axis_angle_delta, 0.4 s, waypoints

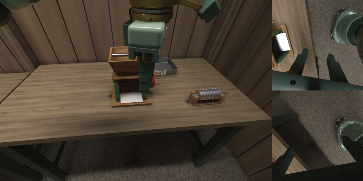R 409 -358 198, 0 0 -100, -100 -1 0, 110. L 431 56 297, 0 0 -100, -100 0 0, 44. Base. Head 15 41. Camera 213 22 456, 72 20 -66, 26 -96 0

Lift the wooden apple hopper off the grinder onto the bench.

right position: 0.0 0.0 0.0
left position: 0.1 0.0 0.0
base: 2.6 -0.3 1.9
